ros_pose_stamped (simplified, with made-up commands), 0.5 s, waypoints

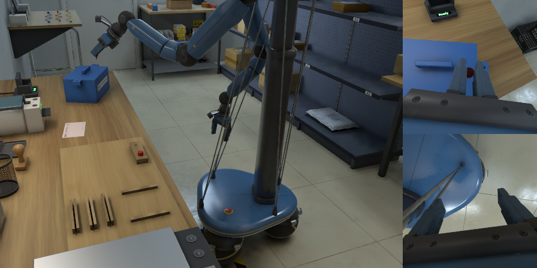R 120 -208 527, 10 3 -99, 64 -77 4, 94. L 725 -40 1034, 72 -14 -68, -19 -98 0, 16. Base. Camera 264 1638 1465, -2 -89 -45, -100 1 2
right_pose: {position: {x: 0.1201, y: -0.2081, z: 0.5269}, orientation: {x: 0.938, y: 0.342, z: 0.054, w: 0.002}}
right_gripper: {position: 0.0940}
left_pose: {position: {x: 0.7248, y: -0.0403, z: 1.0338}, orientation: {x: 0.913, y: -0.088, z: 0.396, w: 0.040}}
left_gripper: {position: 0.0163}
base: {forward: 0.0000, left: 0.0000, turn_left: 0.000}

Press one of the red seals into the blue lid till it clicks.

right_pose: {position: {x: 0.1207, y: -0.2085, z: 0.5268}, orientation: {x: 0.940, y: 0.337, z: 0.054, w: 0.003}}
left_pose: {position: {x: 0.7510, y: -0.0902, z: 1.0017}, orientation: {x: 0.913, y: -0.088, z: 0.396, w: 0.040}}
left_gripper: {position: 0.0000}
base: {forward: -0.0001, left: -0.0005, turn_left: 0.000}
